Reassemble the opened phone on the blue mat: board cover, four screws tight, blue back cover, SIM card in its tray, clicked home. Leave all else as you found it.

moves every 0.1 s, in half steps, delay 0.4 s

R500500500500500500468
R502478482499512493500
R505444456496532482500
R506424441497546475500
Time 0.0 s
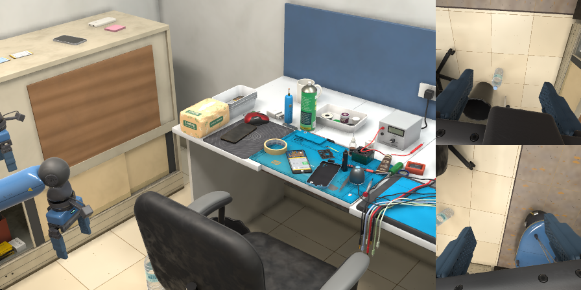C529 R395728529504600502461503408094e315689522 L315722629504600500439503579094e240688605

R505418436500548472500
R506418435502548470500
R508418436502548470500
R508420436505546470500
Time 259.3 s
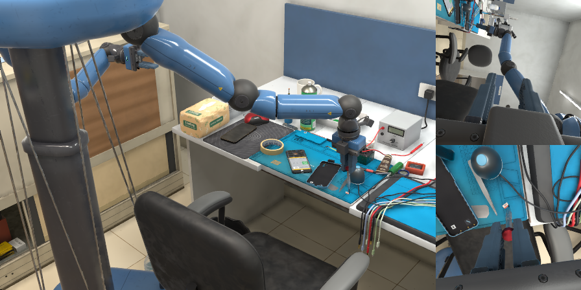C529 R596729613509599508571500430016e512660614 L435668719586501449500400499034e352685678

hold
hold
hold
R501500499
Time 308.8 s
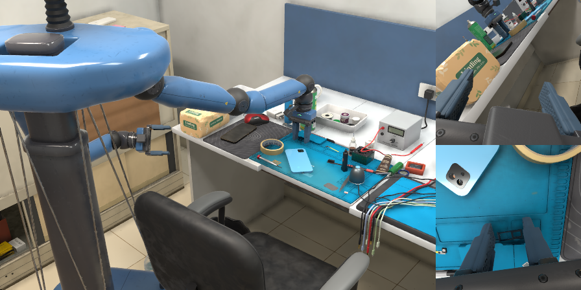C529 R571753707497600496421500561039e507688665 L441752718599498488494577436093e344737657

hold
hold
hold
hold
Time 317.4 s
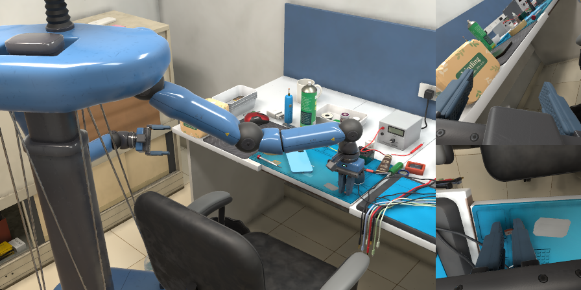C529 R596753616501600500421500561015e516698617 L441752718599498488494577436093e344737657

hold
hold
hold
hold
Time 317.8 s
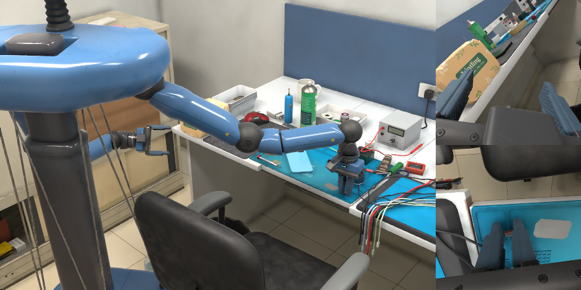C529 R596754616501600500421500561015e516698617 L441752718599498488494577436093e344737657

hold
R500502500500500500497
hold
hold
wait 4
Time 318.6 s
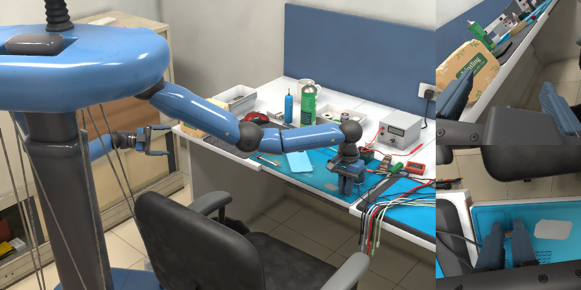C529 R596754616500600500421500561012e516698618 L441752718599498488494577436093e344737657

hold
hold
hold
R500502500500500500503
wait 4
R500502500500500500496
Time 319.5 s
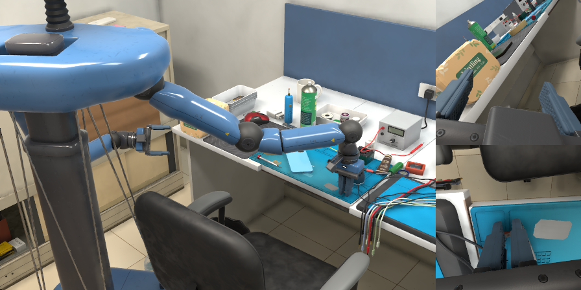C529 R596754616500600500421500561012e516698618 L441752718599498488494577436093e344737657

hold
hold
hold
hold
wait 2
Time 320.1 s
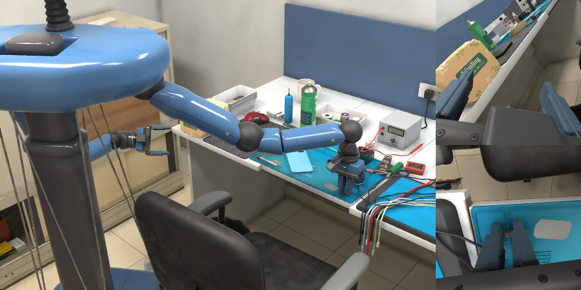C529 R596754616500600500421500561015e516698618 L441752718599498488494577436093e344737657

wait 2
R501498499
R501494499
R501488499
R500486500
R500490500
hold
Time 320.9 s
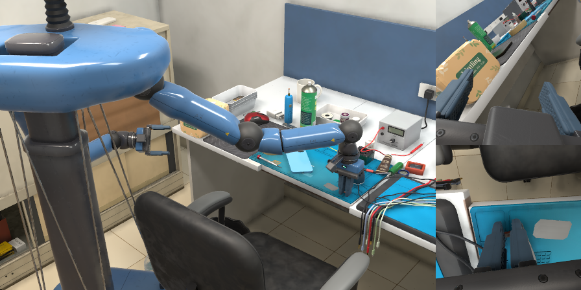C529 R596754616500600500421500561012e516698618 L441752718599498488494577436093e344737657

hold
hold
R494480506
R486464517
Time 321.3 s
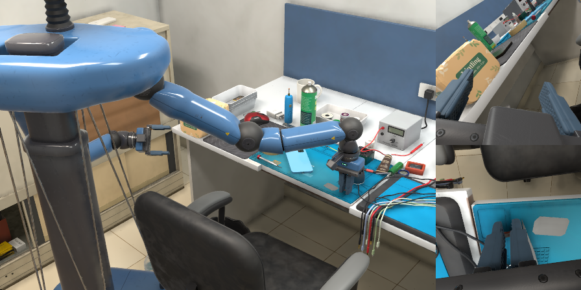C529 R596752616500600500421500561012e516697618 L441752718599498488494577436093e344737657

R473470546500502500500
R460484576500504500500
R454492590500504500500
R454494593501504501500
R455496594501504501500
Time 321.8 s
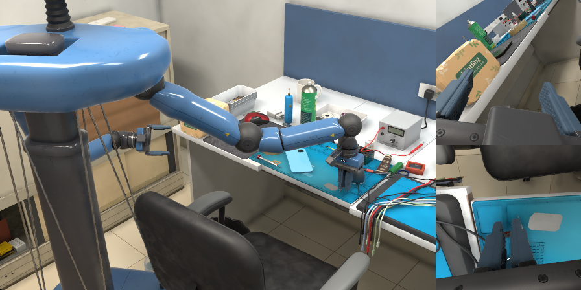C529 R594747619501600500421500561012e514701620 L441752718599498488494577436093e344737657

R458498594500504500500
R464500594500506500500
R468500596
R474502599501504501500
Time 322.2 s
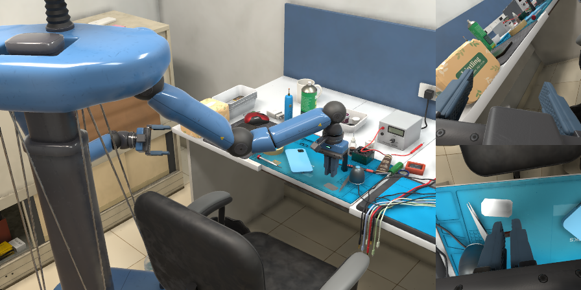C529 R584745639501600500423500563012e507709629 L441752718599498488494577436093e344737657

R479502602501504501500
R482502602500504500500
R482504602
R483506603500504500500
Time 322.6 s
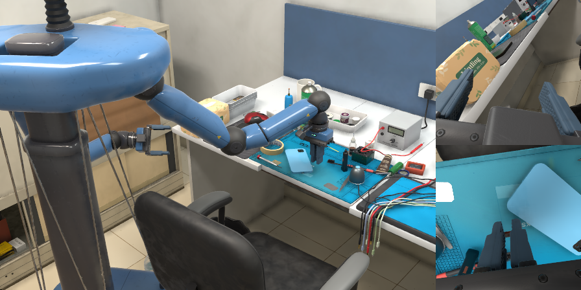C529 R577745660501600500425501566012e503711639 L441752718599498488494577436093e344737657

R486506597
R489508578501502499500
R494514557
R498518538
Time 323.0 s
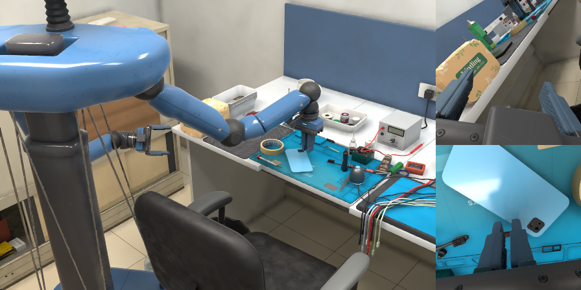C529 R573746682501600500427501568012e502706651 L441752718599498488494577436093e344737657

R500518528
R501510516
hold
hold
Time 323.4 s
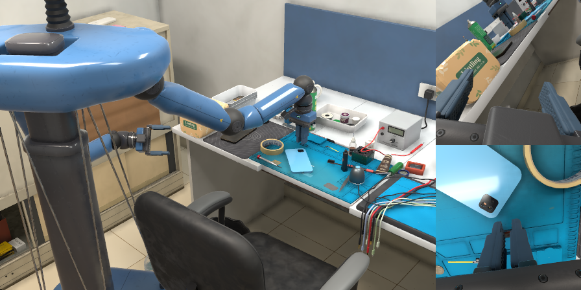C529 R570749698501600500428501569012e503702658 L441752718599498488494577436093e344737657

hold
R499504499501502501500
R499510499501504501500
R499510499
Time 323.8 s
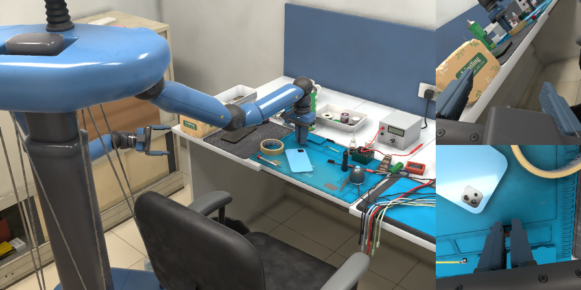C529 R571751701501600500428501569012e503701659 L441752718599498488494577436093e344737657

R500506500
R500504500
R500504500
hold
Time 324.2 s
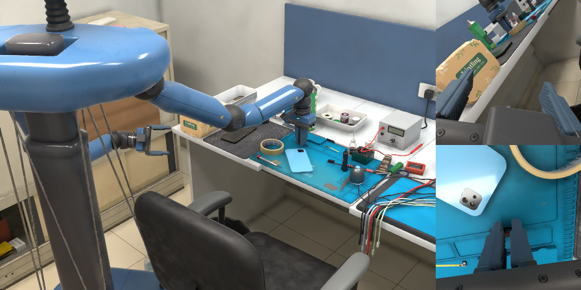C529 R570753701500600501429500570012e503701658 L441752718599498488494577436093e344737657

hold
hold
hold
hold
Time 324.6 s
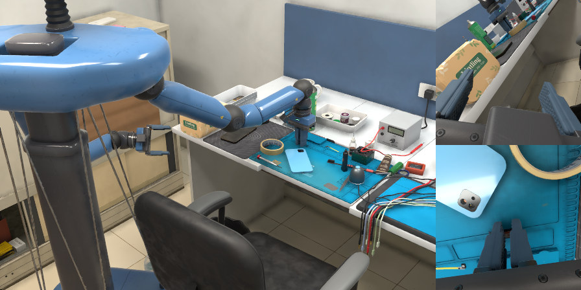C529 R570754701500600501429500570012e503701658 L441752718599498488494577436093e344737657

R500498500
R500496500
hold
R500502500
hold
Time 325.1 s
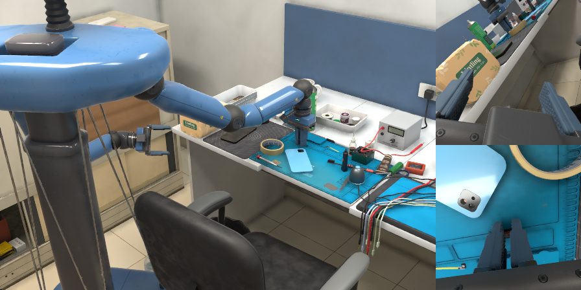C529 R570754701500600501429500570012e503701658 L441752718599498488494577436093e344737657

hold
R500500500
hold
hold
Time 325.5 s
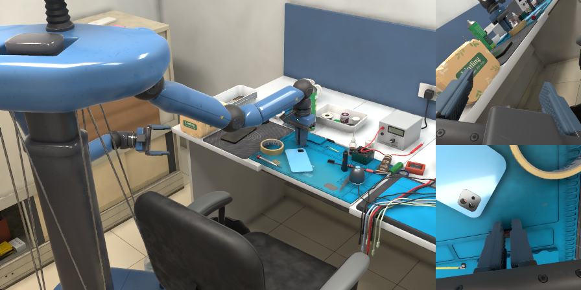C529 R570754701500600501429500570012e503701658 L441752718599498488494577436093e344737657

R500498500
R500496500
hold
R500502500
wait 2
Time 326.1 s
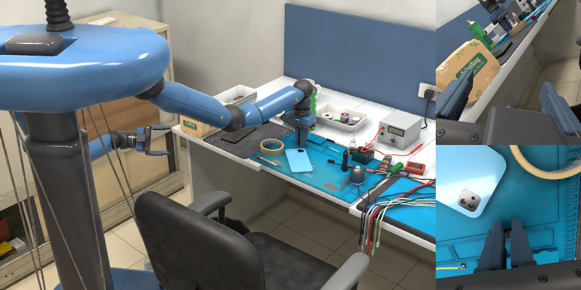C529 R570753701500600501429500570012e503701658 L441752718599498488494577436093e344737657

hold
hold
hold
R500500500500500500503
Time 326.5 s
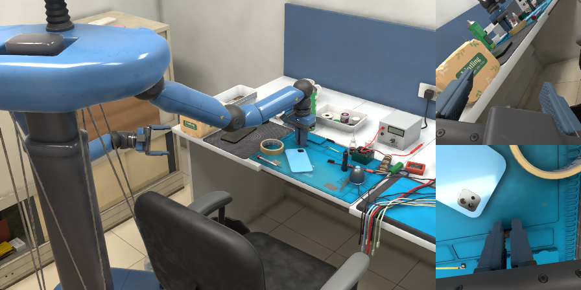C529 R571754701500600501429500570012e503701658 L441752718599498488494577436093e344737657

hold
hold
hold
hold
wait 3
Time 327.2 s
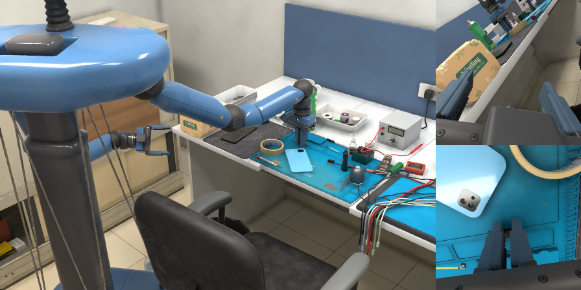C529 R571754701500600501429500570015e503701658 L441752718599498488494577436093e344737657

R500496500
R500490500500502500514
R501482499500510500500
R506480497500522500500
R509484494499554499500
R511492492499582499500
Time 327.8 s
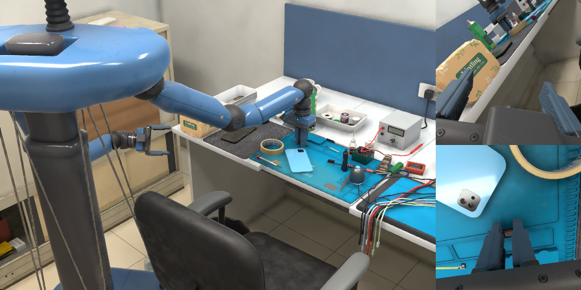C529 R571753701500600501429500571015e503701658 L441752718599498488494577436093e344737657

R513496490499594499500
R513498490499598496500
R513498490499598496500
R513498490501598496500
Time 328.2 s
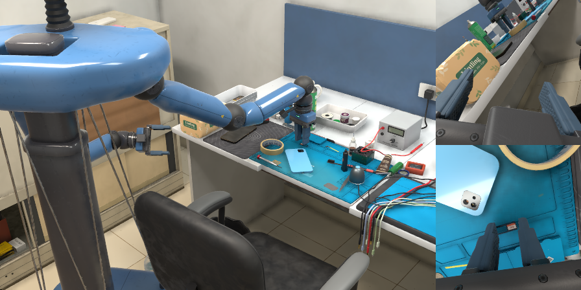C529 R572750700501600500453501588029e504699659 L441752718599498488494577436093e344737657

R514496492501598496500
R513496493501590496500
R507496496500556497500
hold
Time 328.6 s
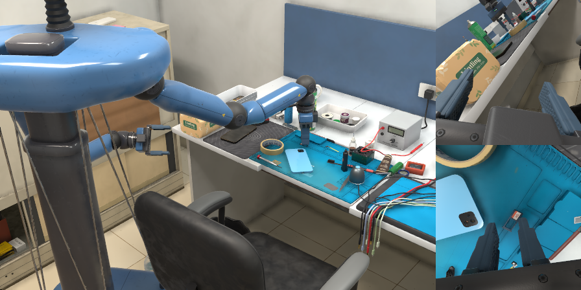C529 R575749698502600498525502597029e505698658 L441752718599498488494577436093e344737657

R500500500
hold
hold
R499508499501500499490
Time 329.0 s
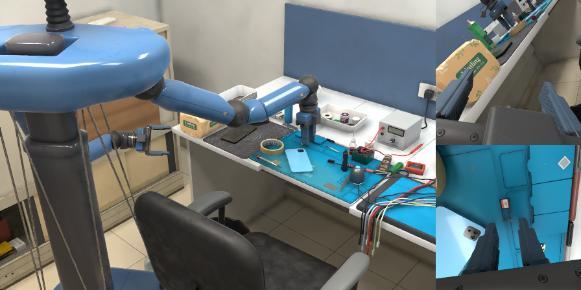C529 R577749697503600497571500571029e506696658 L441752718599498488494577436093e344737657

R499516499
R500518500
R501516501
R500512500
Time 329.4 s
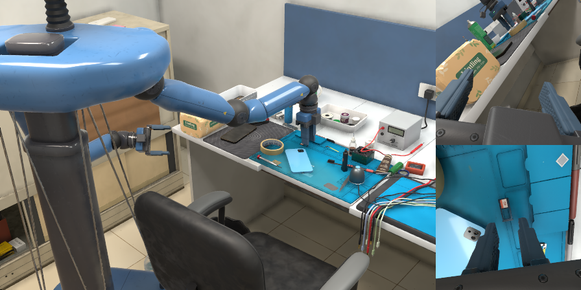C529 R577750697504600497571500571029e506697658 L441752718599498488494577436093e344737657

R500508500
R500504500
hold
hold
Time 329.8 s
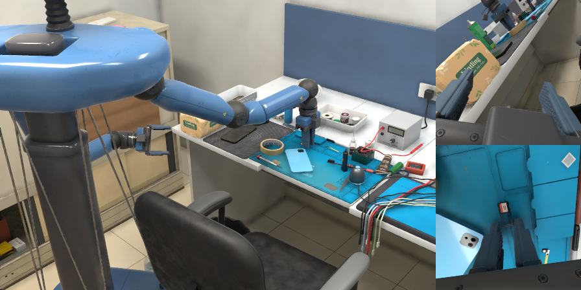C529 R577753697504600497571499571019e506697658 L441752718599498488494577436093e344737657

hold
hold
R500498500500500500494
hold
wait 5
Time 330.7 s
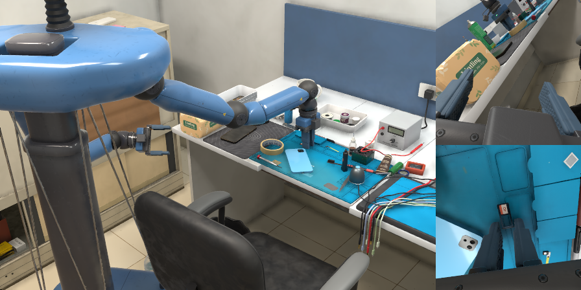C529 R577754697504600497571499571019e506697658 L441752718599498488494577436093e344737657

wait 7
R501496499
R501492496
R507488490500492500500
R514488483500482500500
R521490473500470500500
R524496468500460500500
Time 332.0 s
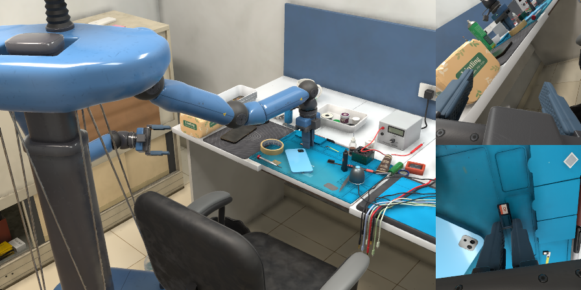C529 R577753697504600497571499571014e506697658 L441752718599498488494577436093e344737657

R520500469500454500500
R513502473500450500500
R506502477500450500500
R503502480500448500500
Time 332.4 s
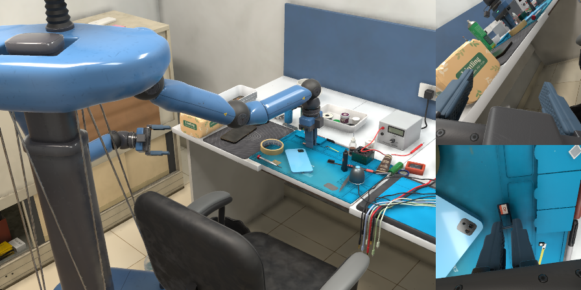C529 R581751692504600498557499582014e508696655 L441752718599498488494577436093e344737657

R502504479500448500500
R502504482500452500500
R500502489500470500500
hold
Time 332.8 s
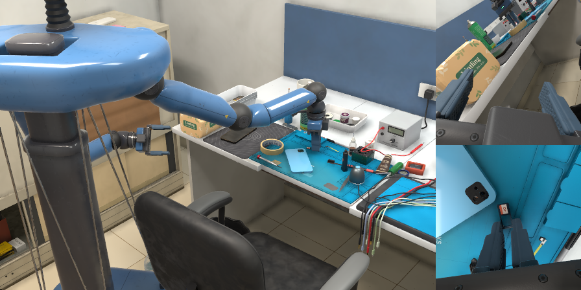C529 R583752687505600500523499597014e509698652 L441752718599498488494577436093e344737657

R499498499500498500500
hold
R500500500
hold
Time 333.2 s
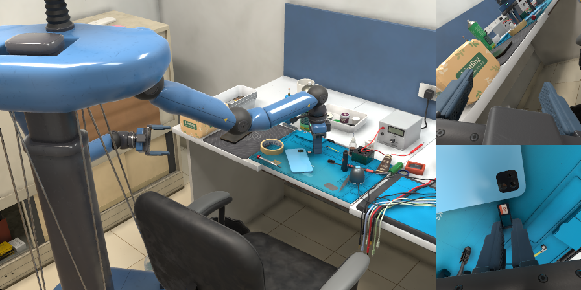C529 R584752684505600501495499600014e508700650 L441752718599498488494577436093e344737657

hold
R497502500
R494506500
R493506499
R493502499
hold
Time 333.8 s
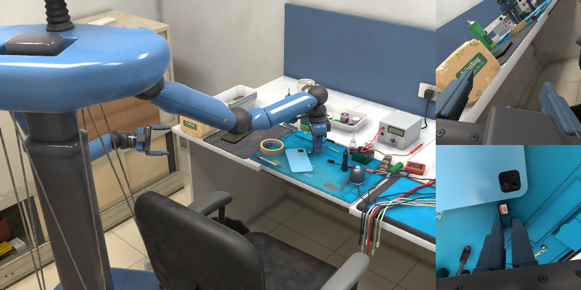C529 R584752684505600501494499600014e508700650 L441752718599498488494577436093e344737657

hold
hold
R497500500
R494500500
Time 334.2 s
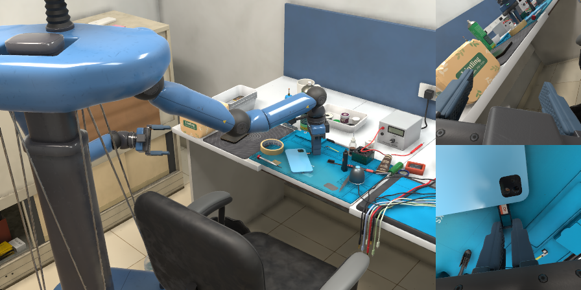C529 R582753684505600501494499600014e507702650 L441752718599498488494577436093e344737657

R494498500
R494498500
R494500500
R494500500
hold
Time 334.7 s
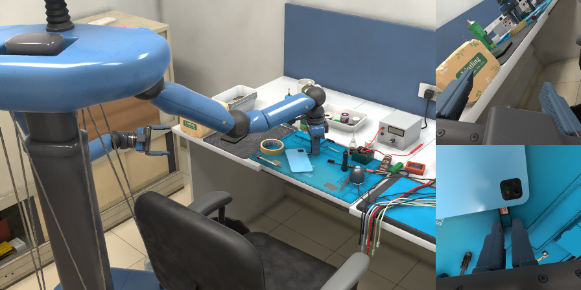C529 R581754684505600501494499600014e506702650 L441752718599498488494577436093e344737657

hold
hold
R496500499
R492500500
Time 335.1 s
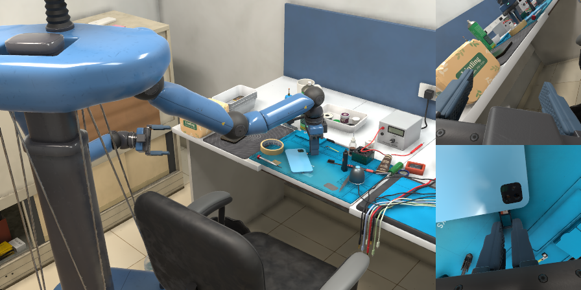C529 R580753684505600501494499600014e505703649 L441752718599498488494577436093e344737657

R489500500
R489498500
R490498498
R490500498
hold
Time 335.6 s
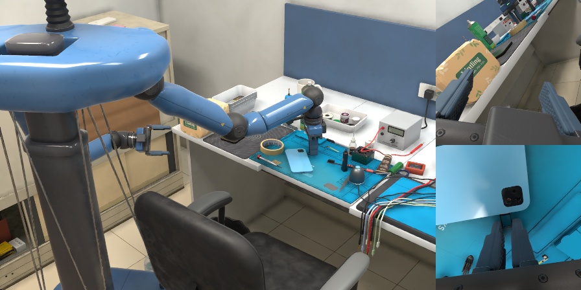C529 R579754684505600501494499600014e504705649 L441752718599498488494577436093e344737657

hold
R500498500
hold
hold
